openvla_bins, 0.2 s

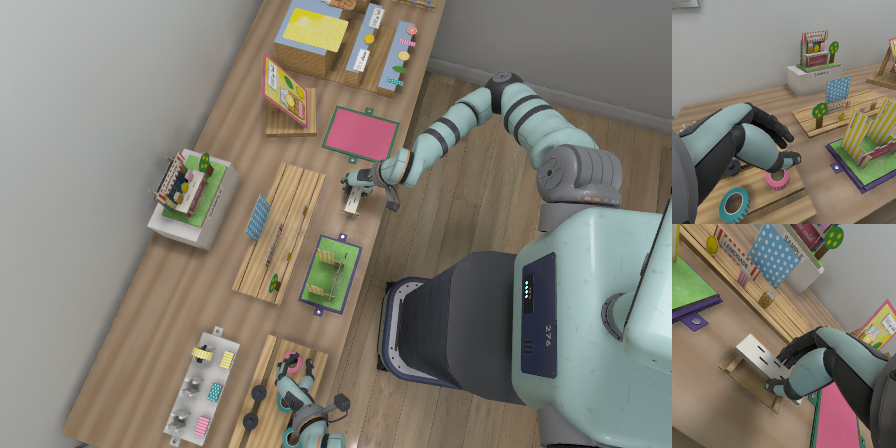R 54 -85 1009, -2 32 95, -95 -29 8, 24, tips 13 21 105, 18 58 105, 3 58 105. L -72 286 795, 19 -37 91, 95 29 -8, 15, tips 12 -26 105, 18 -53 105, 4 -53 105. Base. Camera 1809, 0 -28 -96

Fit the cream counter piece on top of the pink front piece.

119 131 123 128 128 128 29 128 128 128 128 128 128 128 128 128 128 128 128 128 128 128 48 128 128 128 128 128 128 128 128 128 128 128 128
